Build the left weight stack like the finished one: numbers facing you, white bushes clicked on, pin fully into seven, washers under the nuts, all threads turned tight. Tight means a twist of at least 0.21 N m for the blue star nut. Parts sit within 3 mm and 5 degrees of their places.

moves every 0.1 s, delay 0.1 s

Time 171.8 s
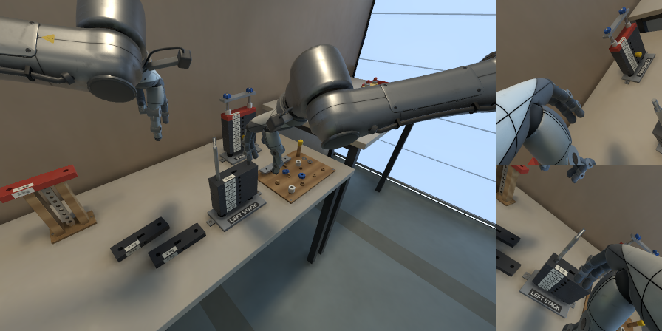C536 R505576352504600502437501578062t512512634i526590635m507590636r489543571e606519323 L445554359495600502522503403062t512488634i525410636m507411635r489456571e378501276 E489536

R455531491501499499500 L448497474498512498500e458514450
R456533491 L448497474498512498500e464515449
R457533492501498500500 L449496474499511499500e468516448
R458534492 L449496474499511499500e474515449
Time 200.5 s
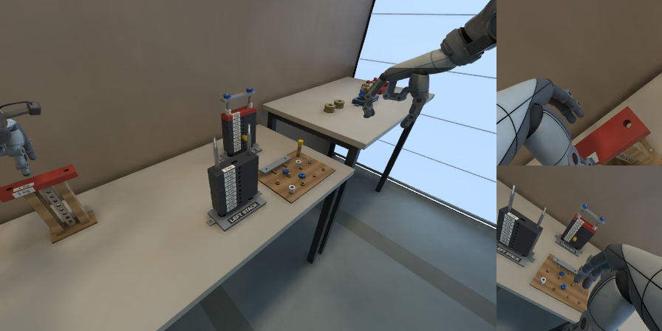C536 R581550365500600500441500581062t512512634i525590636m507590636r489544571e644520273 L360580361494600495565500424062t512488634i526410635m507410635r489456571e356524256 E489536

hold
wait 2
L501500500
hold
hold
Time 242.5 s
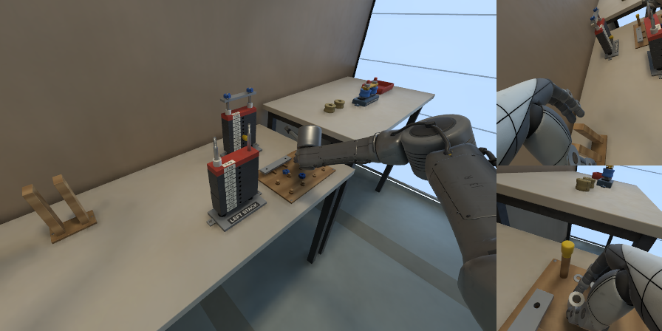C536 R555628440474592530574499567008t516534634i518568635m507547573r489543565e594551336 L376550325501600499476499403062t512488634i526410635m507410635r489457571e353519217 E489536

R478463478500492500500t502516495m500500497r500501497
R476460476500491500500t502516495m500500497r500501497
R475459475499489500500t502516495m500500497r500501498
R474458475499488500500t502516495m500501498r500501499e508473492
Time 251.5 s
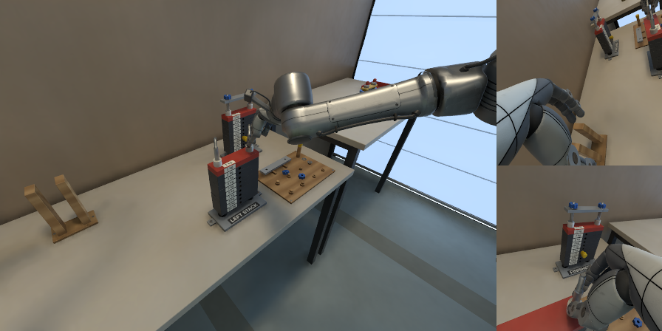C536 R503581393460592503507499600000t517540633i519560633m507549567r489546560e602521328 L376551326501600499476500403062t512488634i526410635m507410635r489457571e353520219 E489536

R501498498t502526489i503477490m500500499r500501499
R501497498t502519493i503484494
Rt501517494i502485494
Rt501514495i500488495m500500501r500500501
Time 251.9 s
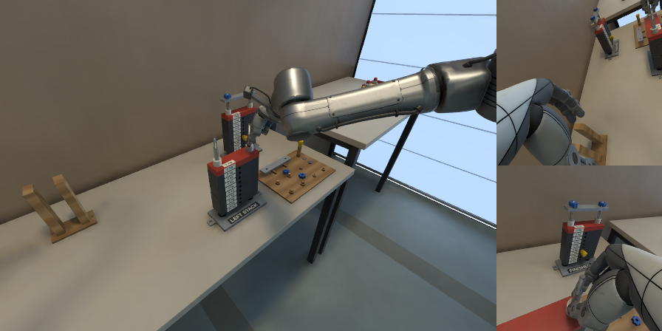C536 R503581392461592502507501600000t517539633i520561634m507549567r489547559e601519326 L376550325500600499476499403062t512488634i526410635m507410635r489457571e352519217 E489536

Rt501511496i500491496
R501498498t500508498i500494498
Rt500503499i501497499m500500499r500500499
Rt500499500i501499500m500500499
Ri501499500
Rt500499500i500500499
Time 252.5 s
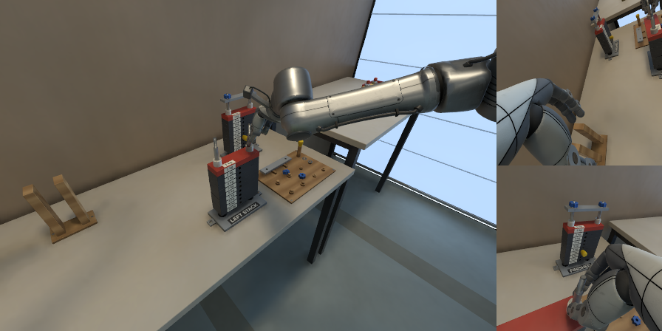C536 R503580391461592502507501600003t516537633i519564634m507549567r489547559e602519326 L376550325501600499476499403062t512488634i526410635m507410635r489457571e353519217 E489536

Rt500499500
Rt500497500i500502500
Rt499492501i500508501m500499504r500499503
Rt498490501i498513501m500499506r500498505
Rt498492501i498509501m500500508r500499507
Rt499495500m500500507r500499506
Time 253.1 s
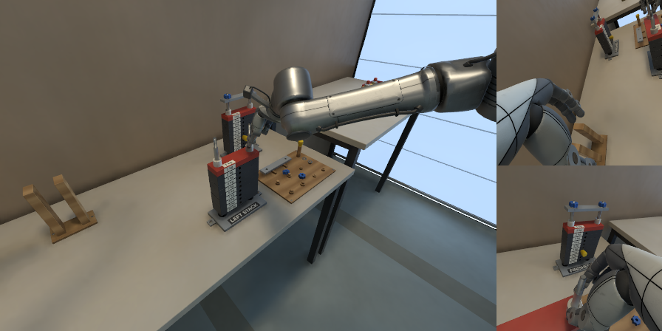C536 R503580391461592502507501600014t515530634i518572635m507548570r489546562e602519326 L376550325501600499476499403062t512488634i526410635m507410635r489457571e353519217 E489536

Rm500500506r500499506
Rm500499504r500498504
Rm500500502r500499503
Rm500500502
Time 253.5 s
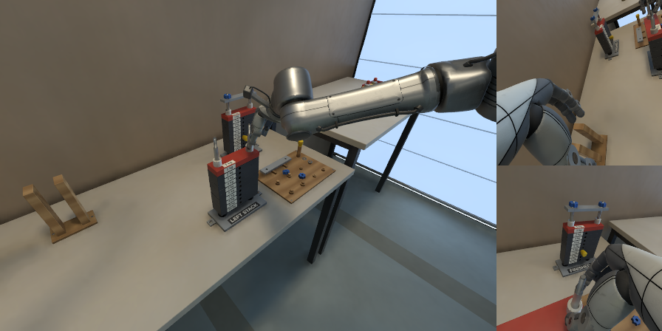C536 R503580391461592501507501600020t514526634i517576635m507547578r489544570e602519326 L376550325501600499476499403062t512488634i526410635m507410635r489457571e353519217 E489536

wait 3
R501501499
R501504499
R501507499
R501508499
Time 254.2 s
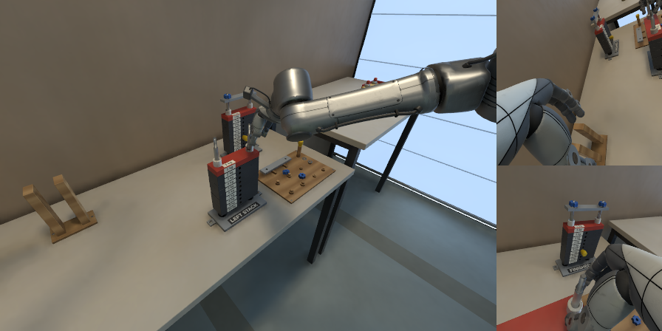C536 R503581391461592502507501600020t514526634i517576635m507547580r489544571e602520326 L376550325501600499476499403062t512488634i526410635m507410635r489457571e353519217 E489536

R501507499
R501504499
hold
hold
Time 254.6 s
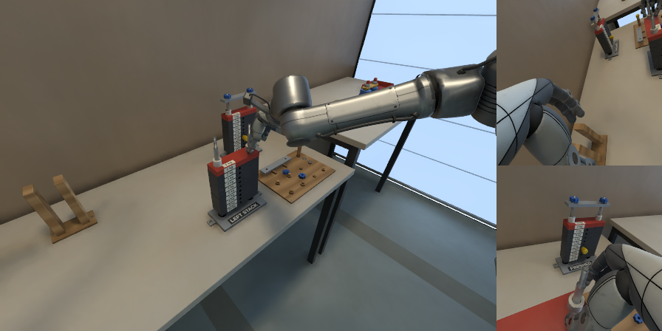C536 R503584391461592501507501600020t514526634i517576635m507547580r489544571e602522327 L376550325501600499476499403062t512488634i526410635m507410635r489457571e353519217 E489536

hold
Rt500503500i499497500
Rt501504500i500495500
Ri500495500
Rt500503500i500494500
Rt500503501i500495500
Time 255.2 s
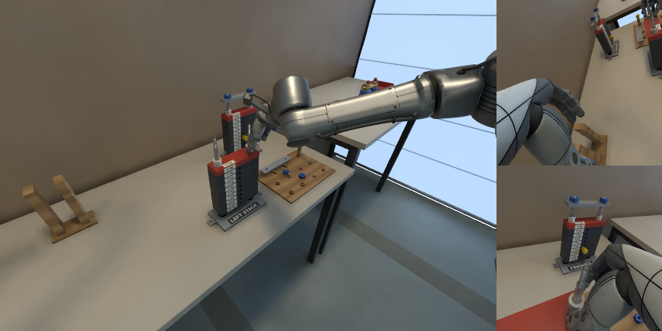C536 R503584391461592501507501600015t515529634i516572636m507547580r489544571e602522327 L376550325501600499476499403062t512488634i526410635m507410635r489457571e353519217 E489536

Ri500494500
Rt501504500i500499499
Rt501506499i500500499
Rt501504499i501494499m500500499
Rt500503499i501493499m500499497r500500498
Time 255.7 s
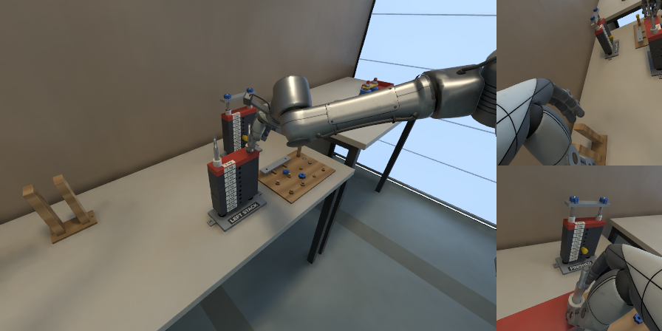C536 R503584391461592501507501600010t516533635i516570635m507548580r489544571e602522327 L376550325501600499476499403062t512488634i526410635m507410635r489457571e353519217 E489536

Rr500500497
Rm500500497
hold
hold
R501498499
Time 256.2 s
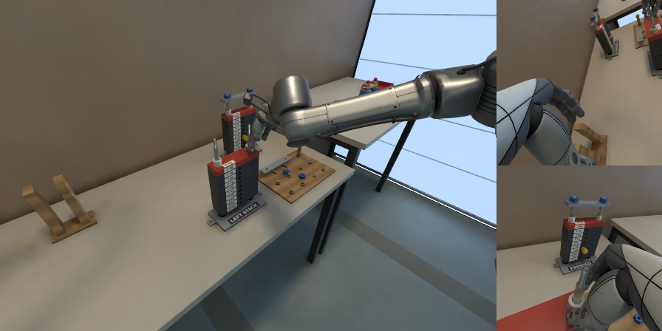C536 R503584391461592502507501600010t515532634i516569636m507547576r489544568e602522327 L376550325501600499476499403062t512488634i526410635m507410635r489457571e353519217 E489536

R501496499
R501494499
R501492498e498494499
R501492498
hold
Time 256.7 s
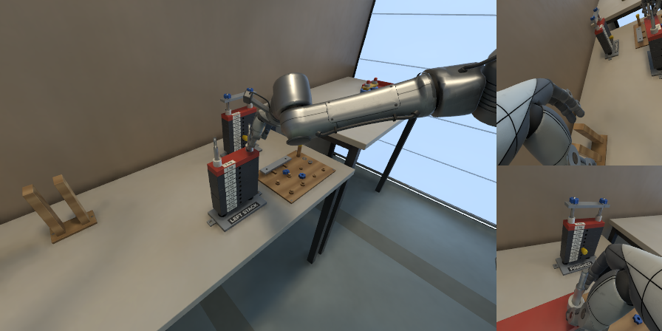C536 R503583391461592501507501600010t515532634i516569636m507547576r489544568e601521326 L376550325501600499476499403062t512488634i526410635m507410635r489457571e353519217 E489536

Rr500501499
R502500499
Rt500502500
Rt500501500i500498500
Rt500500499i500501500r500499501
Rt500499500
Ri500501500
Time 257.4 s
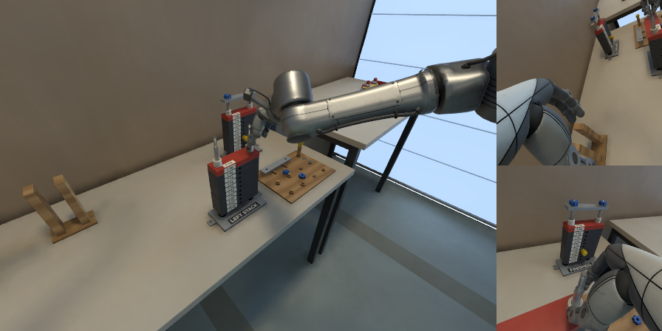C536 R503582391461592502507501600009t516533634i517569636m507547576r489544568e602520326 L376551325501600499476499403062t512488634i526410635m507410635r489457571e353520217 E489536

Rt500498500
Rt500498500i500502500
Rt499495500i499506500
Rt498492500i499510499m500500502r500500501
Rt499492500r500500502
Ri500504500m500500502r500500502
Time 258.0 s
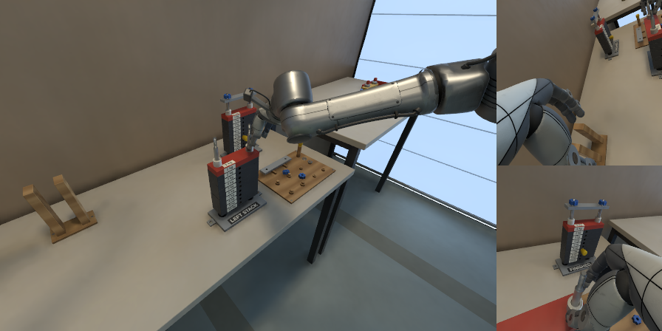C536 R503582391461592501507501600017t515528634i516575636m507547577r489544568e601520326 L376551325501600499476499403062t512488634i526410635m507410635r489457571e353519217 E489536

Rm499500502r500500502
hold
Ri500499500
Rm500500501
R501495499
R501488499
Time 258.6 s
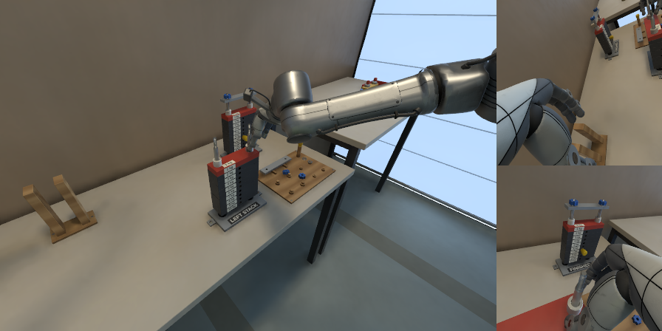C536 R503582391461592501507501600024t514523634i516579636m506547580r489544571e601520326 L376551325501600499476499403062t512488634i526410635m507410635r489457571e353520217 E489536

R504483500500499500500
R509480501500498499500
R517480503500494497500
R526482505501490495500
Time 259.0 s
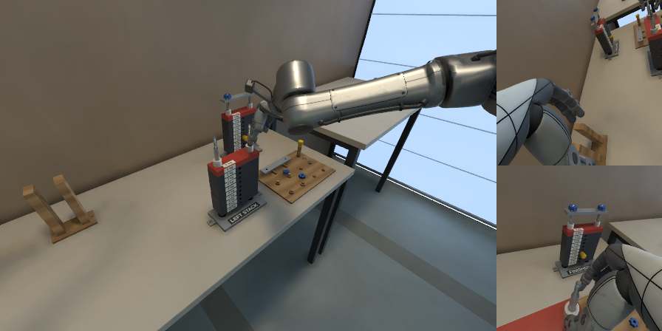C536 R504576392461592501506501600024t514523634i516579636m507547580r489544571e603517325 L376551325501600499476499403062t512488634i526410635m507410635r489457571e353520217 E489536

R530484506501486494500e513489486
R531485506501484493500
R529485505502484492500
R528487505502483492500
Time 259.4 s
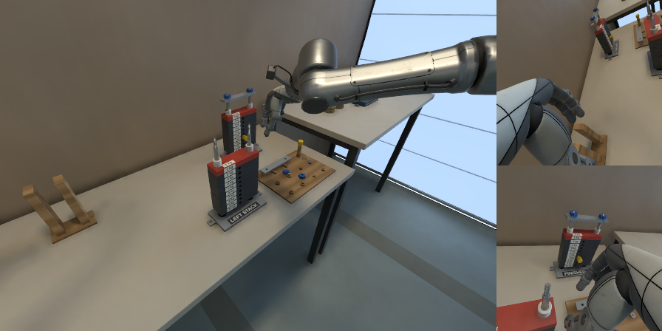C536 R516570394469595496487500599024t514523634i516579636m507547580r489544571e608512319 L376550325501600499476499403062t512488634i526410635m507410635r489457571e352519217 E489536

R526488505502483492500
R526488504503483493500
R525488504504483493500
R525489504504483493500
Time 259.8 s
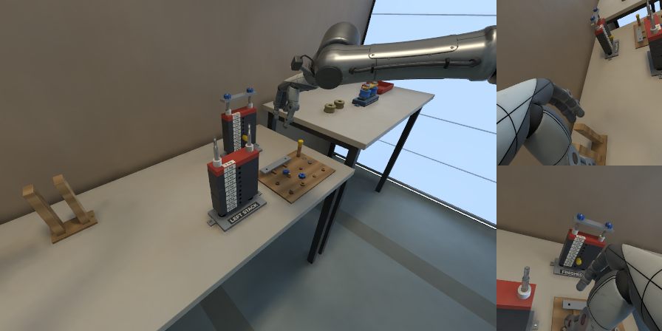C536 R528564396482598493461500592024t514523634i516579636m507547580r489544571e613511314 L376550325501600499476499403062t512488634i526410635m507410635r489457571e353519217 E489536

R525489504504484493500
R526489503504483493500e503499497
R527488504505483493500
R529487504506483493500
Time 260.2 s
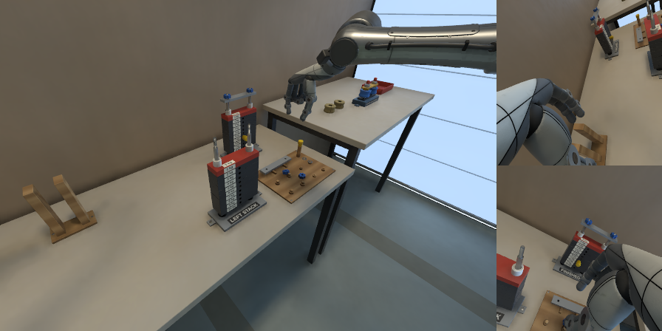C536 R539560399493600496440499580024t514523634i516579636m507547580r489544571e615512312 L376550325501600499476499403062t512488634i526410635m507410635r489457571e352519217 E489536

R531487504506484494500
R531487504505485495500
R528488504504488496500
R523490503503491498500
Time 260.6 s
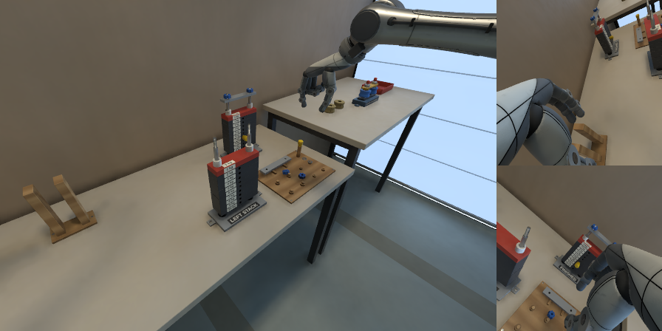C536 R550556401501600503425499566024t514523634i516579636m507547580r489544571e618513311 L376550325501600499476500403062t512488634i526410635m507410635r489457571e352520217 E489536

R515494502502495499500
R507497500501498499500
hold
hold
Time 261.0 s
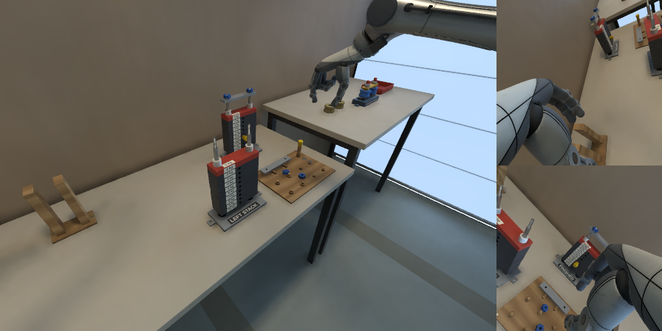C536 R557553402503600506420498559024t514523634i516579636m507547580r489544571e619514310 L376550325500600499476499403062t512488634i526410635m507410635r489457571e352520217 E489536

hold
B502497500
B508487500
B515473500
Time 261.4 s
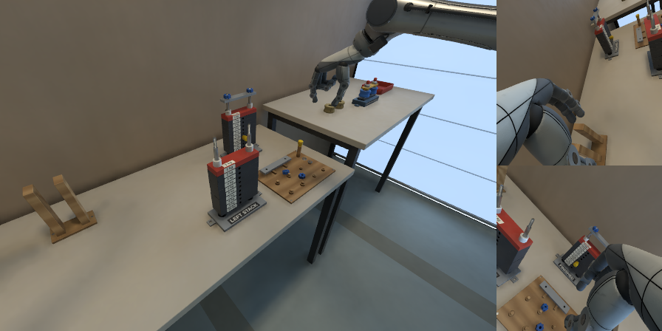C536 R557553402503600506420499559024t514523634i516579636m507547580r489544571e620514310 L376550325501600499476500403062t512488634i526410635m507410635r489457571e353520217 E489536

B523461500
B528453500
B530449500
B528451500
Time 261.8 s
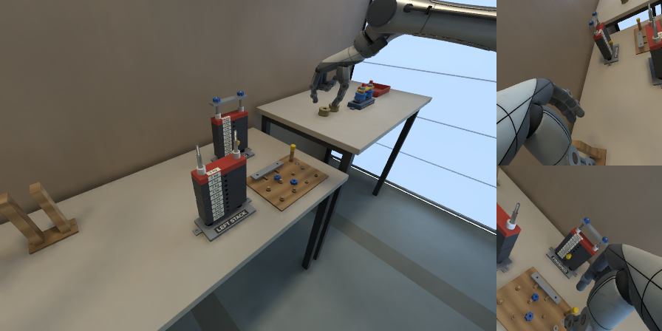C536 R557553403503600506420499560024t514523634i516579636m507547580r489544571e620514311 L377550326501600499476500403062t512488634i526410635m507410635r489457571e353519218 E489536

B524458500
B518469500
B510482500
hold
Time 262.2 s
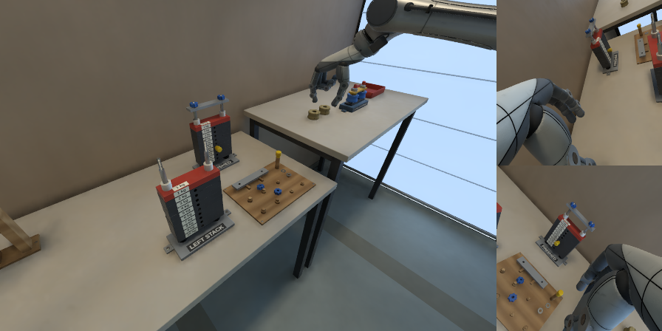C536 R557553402503600506420499559024t514523634i516579636m507547580r489544571e618514309 L376550325500600499476499403062t512488634i526410635m507410635r489457571e351519216 E489536

hold
hold
hold
hold
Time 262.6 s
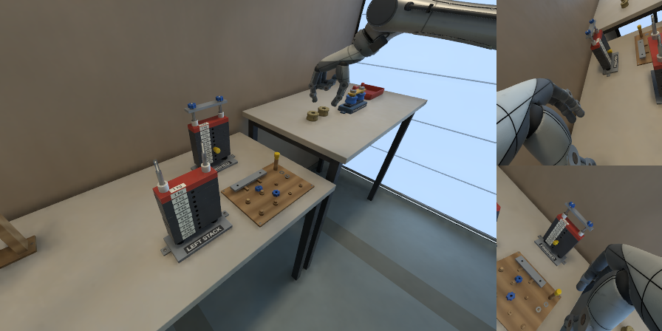C536 R557552402503600506420499559024t514523634i516579636m507547580r489544571e620514310 L376550325501600500476500403062t512488634i526410635m507410635r489457571e353520218 E489536

hold
hold
hold
hold
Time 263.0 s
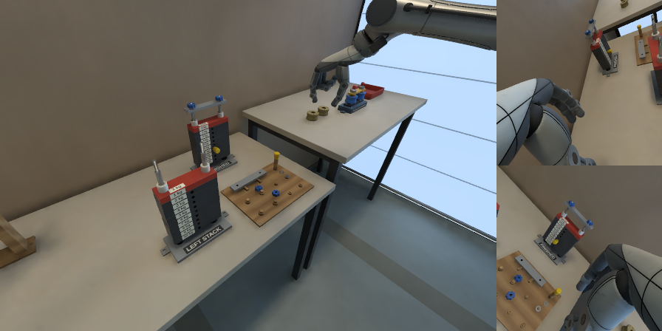C536 R557553402503600506420499559024t514523634i516579636m507547580r489544571e619514310 L376550325500600499476499403062t512488634i526410635m507410635r489457571e352519217 E489536

hold
R498507504500499500500t500501500i500498500
R494515509t500502500i500496499m500500499r500500499
R489525515501497500500t500501500i500499500m500500501r500500501
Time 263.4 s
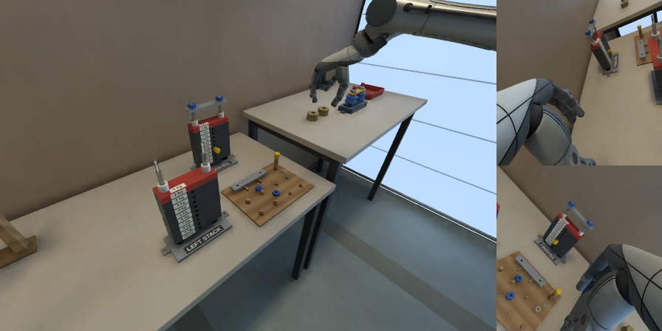C536 R556554403503600506419499559024t514523634i516579636m507547580r489544571e619514311 L376550325500600499476500403062t512488634i526410635m507410635r489457571e352520217 E489536

R486532520501496499500m500500501r500500501
R484538524501495499500
R483540526502494499500e475519528
R483541527502492499500e473521526
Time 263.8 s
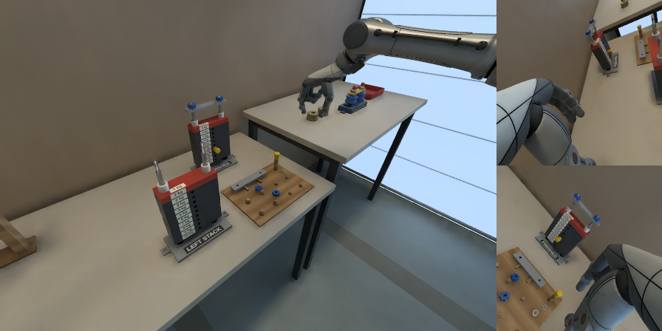C536 R550569413504600507416499554022t514524634i517578636m507547580r489544572e610522321 L376550325500600499476499403062t512488634i526410635m507410635r489457571e352520217 E489536

R483542526502492499500
R482542527502492499500
R482542526503492499500
R482542527503493499500
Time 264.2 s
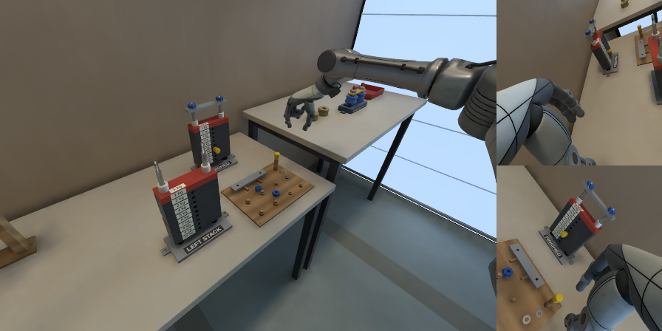C536 R544584423504600509411500545022t514524634i517578636m507547580r489544572e601530330 L376551325500600499476499403062t512488634i526410635m507410635r489457571e352520217 E489536

R483541527503493499500
R484539525502494499500e449531520
R486535522502495499500
R489525517
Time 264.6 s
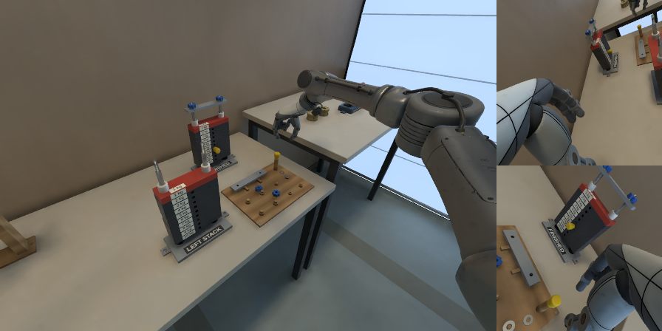C536 R536602434504599511406500535022t514524634i517578636m507547580r489544572e584544339 L376551325500600499476499403062t512488634i526410635m507410635r489457571e352519217 E489536

R493518510
R497508504501499499500
hold
R500498497501500500500
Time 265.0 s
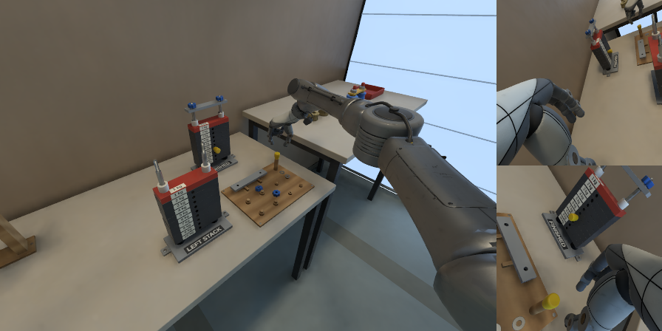C536 R533611440505599513405500533022t514524634i517578636m507547580r489544572e569551342 L376551325500600499476499403062t512488634i526410635m507410635r489457571e353519216 E489536

hold
R502499497
hold
hold
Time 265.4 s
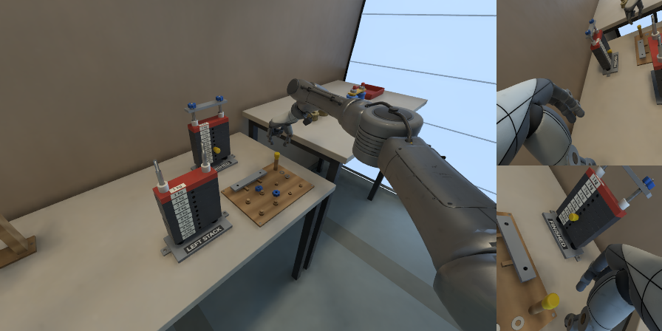C536 R533611440505599513405500533022t514524634i517578636m507547580r489544572e569551342 L376550325500600499476500403062t512488634i526410635m507410635r489457571e353519217 E489536

hold
R501499496
hold
hold
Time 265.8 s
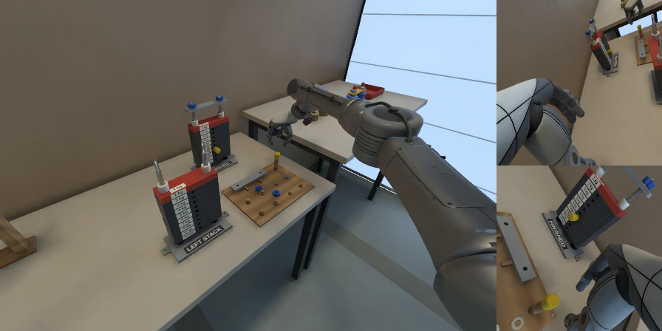C536 R533611440505599513405500533022t514524634i517578636m507547580r489544572e571551342 L376551325501600499476499403062t512488634i526410635m507410635r489457571e353519217 E489536

hold
hold
R499503493t501502500i500496500
R498508488i500496499m500500499r500500499
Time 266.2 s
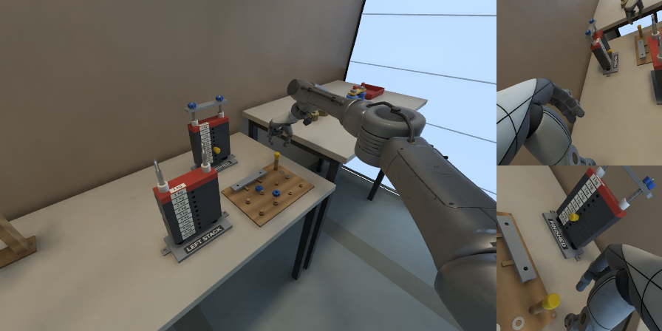C536 R532611440505599513405500533022t514524634i517578636m507547580r489544572e570551342 L376551325501600499476499403062t512488634i526410635m507410635r489457571e353519217 E489536

R499515486t501510499i501489498m500500497r500500497
R499519488499500500500t500501500i499499500m500501500r500500499
R500520492t500503500i500497500m500500501
R500514496t499497501i499503501m500500502r500500502
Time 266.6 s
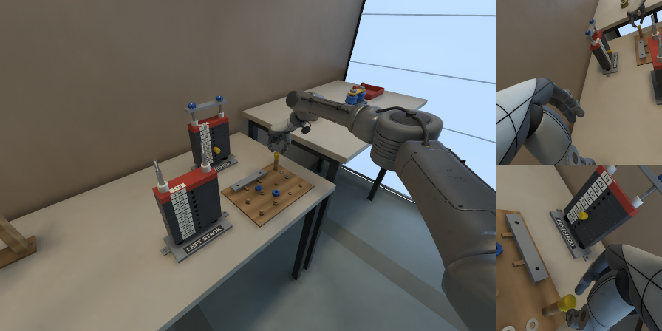C536 R531618435505599513405501533014t515529634i517572635m507547579r489544570e578552341 L376550325501600499476500403062t512488634i526410635m507410635r489457571e352520217 E489536

R500508497r500500501
hold
hold
hold
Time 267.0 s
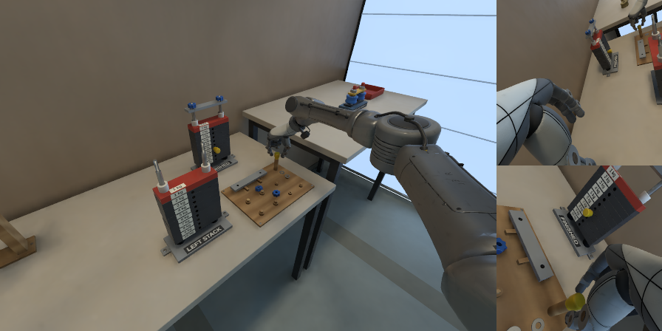C536 R531621435505599512405501533017t515528634i516574636m507547580r489543571e579554341 L376550325501600499476499403062t512488634i526410635m507410635r489457571e353519217 E489536

hold
R501499499
Rt501505500i500496500
Rt501506500i500494500
Rt501506500i500494500
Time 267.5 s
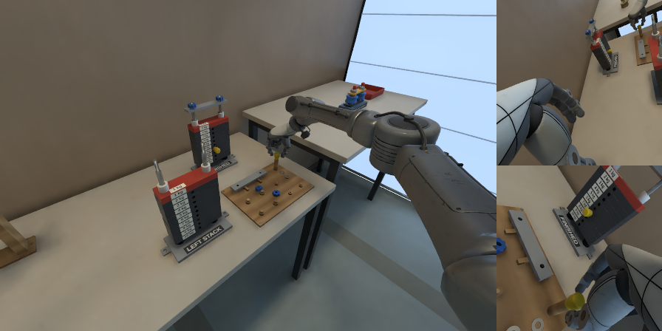C536 R531621435505599512405501533013t515530634i516572636m507547580r489543571e578554341 L376551325501600499476499403062t512488634i526410635m507410635r489457571e353519217 E489536

Rt501505500i501494500
Rt500503499i500495499
Rt501512496i502487496m500500498r500500498
Rt502520493i503480492m500500496r500500497
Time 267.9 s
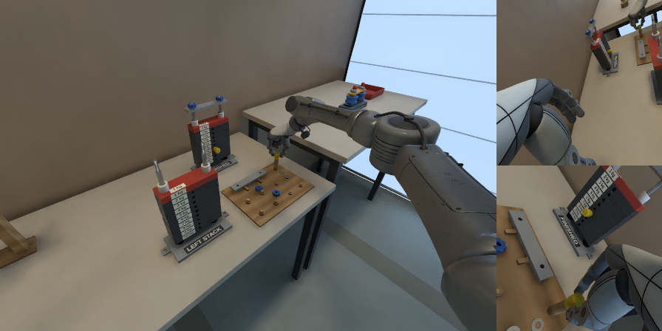C536 R531621435505599512405501533008t516533634i517567636m507547580r489544571e579554341 L376551325501600499476499403062t512488634i526410635m507410635r489457571e353519217 E489536

Rt502523491i504478491r500500497
R501494498t502524492m500500497r500500497
R501487498t502523492i504478492m500500497r500500497e497493501
R501479498t502523492m500500497r500500497e497488501
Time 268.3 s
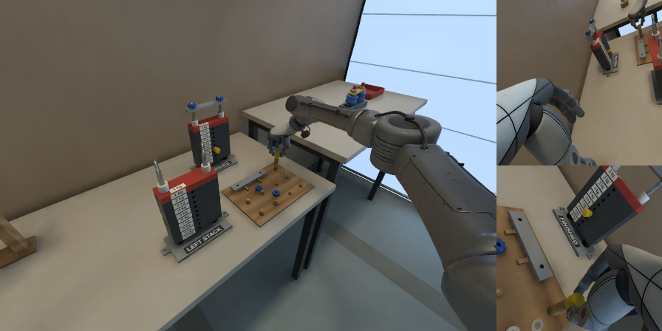C536 R531620435505599512405501533007t516534634i517566635m507547576r489544567e579554341 L376551325501600499476499403062t512488634i526410635m507410635r489457571e353520216 E489536

R501474498t502523492m500500497r500501497e497486500
R501467498t502523492m500500497r500501497
R501456499t502523492m500500497r500501497
R511457496502498499500t503523492m500500497r500501497
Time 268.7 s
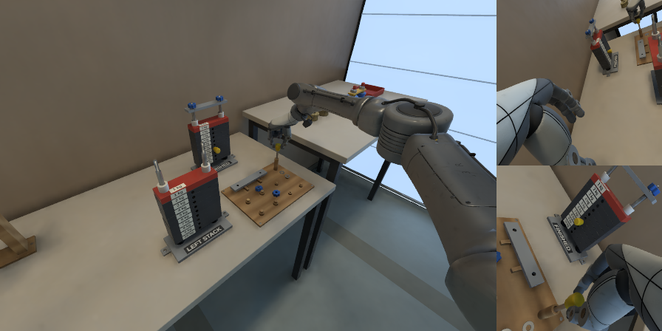C536 R531608435505599513405501533007t516534634i518566635m507547572r489545563e580548340 L376551325501600499476499403062t512488634i526410635m507410635r489457571e353519216 E489536

R530470490504495497500t503523492m500500497
R547484487507492495500t503523492m500501498r500501499e538488486
R554494485509490494500t503523492m500501498r500501499e543492482
R555500485510488493500t503523492m500501499e542498480
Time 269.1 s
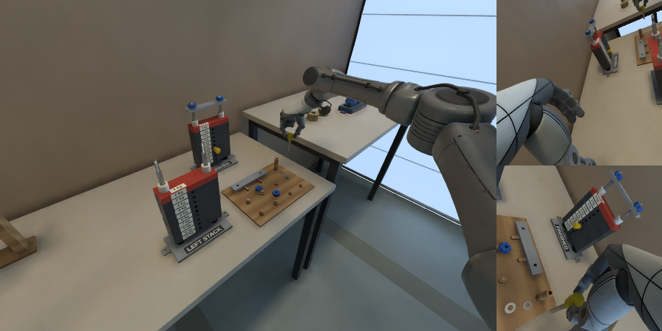C536 R547597431510597523403504523007t516534634i518566635m507548568r489546560e596539334 L376550325501600499476500403062t512488634i526410635m507410635r489457571e353519217 E489536

R554503485511488493500t503523492e541501479
R551503485512487493500t503523492e539501476
R549504485513487494500t503523492e536503478
R547505486513487494500t503523492e533505476
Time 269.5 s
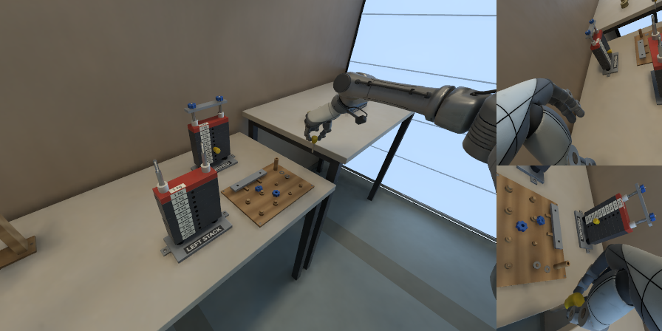C536 R566598427513591539401511508007t516534634i518566635m507548568r489546560e610539327 L376551325501600499476499403062t512488634i526410635m507410635r489457571e352519217 E489536

R545505487513487495500t503523492e530506476
R543505486513487496500t503523492e528506476
R542505484513487497500t503523492
R540506481514488497500
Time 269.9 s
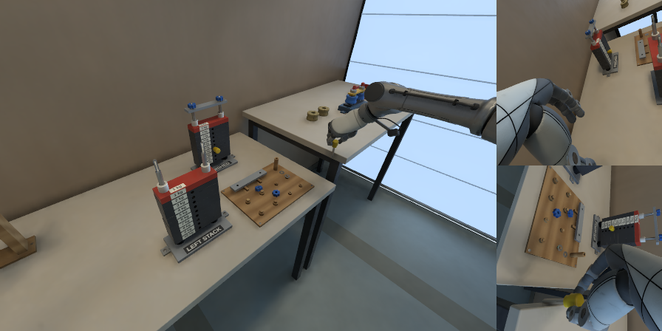C536 R585600422510581558402517492007t516534634i518567636m507548568r489546560e624540315 L376550325501600499476499403062t512488634i526410635m507410635r489457571e352519217 E489536

R537507478514488497500
R529509472514487498500
R518510465514487499500
R504510462514487500500
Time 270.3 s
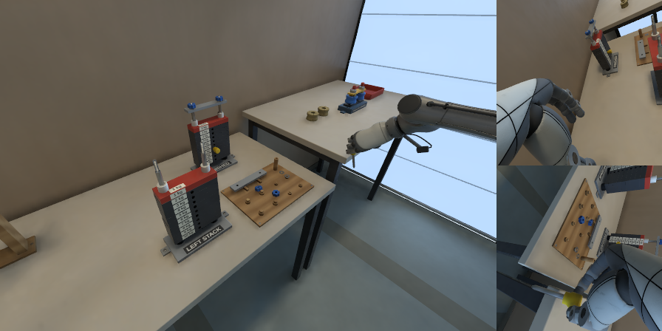C536 R598603413500567575405524479007t516534634i518567636m507548568r489546560e636542301 L376550325501600499476499403062t512488634i526410635m507410635r489457571e352520217 E489536

R491509463514487501500
R481509465514487501500e512498476
R475509468514487502500e509501481
R471508470514486503500e508508484
